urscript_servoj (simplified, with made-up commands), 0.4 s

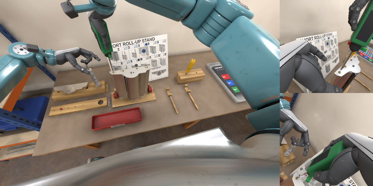R joints 98 12 -72 93 60 -90 58, 516 26 403, 3 0 -100, 95 32 3, 36, tips 16 20 124, 25 70 125, 6 71 125. L joints 64 40 -56 75 123 -60 3, 526 107 298, -46 -73 -50, -85 53 0, 50, tips 15 -2 124, 15 -91 126, 6 -43 74. Torso joints 359. Base. Camera 119 -17 622, 53 -13 -84, -24 -97 0
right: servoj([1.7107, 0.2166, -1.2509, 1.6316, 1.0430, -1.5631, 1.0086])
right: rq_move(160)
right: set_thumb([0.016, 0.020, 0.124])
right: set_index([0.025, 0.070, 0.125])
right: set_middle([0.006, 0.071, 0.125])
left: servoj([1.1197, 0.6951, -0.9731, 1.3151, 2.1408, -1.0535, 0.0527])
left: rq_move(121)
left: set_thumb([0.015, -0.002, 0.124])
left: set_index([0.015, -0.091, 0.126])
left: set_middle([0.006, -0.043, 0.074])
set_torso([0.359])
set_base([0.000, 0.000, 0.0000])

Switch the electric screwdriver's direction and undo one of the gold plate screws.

right: servoj([1.6864, 0.2254, -1.2627, 1.6469, 1.0227, -1.5498, 1.0163])
right: rq_move(200)
right: set_thumb([0.019, 0.051, 0.115])
right: set_index([0.022, 0.053, 0.119])
right: set_middle([0.005, 0.055, 0.118])
left: servoj([1.1204, 0.6943, -0.9739, 1.3138, 2.1401, -1.0532, 0.0533])
left: rq_move(122)
left: set_thumb([0.015, -0.003, 0.124])
left: set_index([0.015, -0.091, 0.125])
set_base([0.000, 0.000, 0.0002])
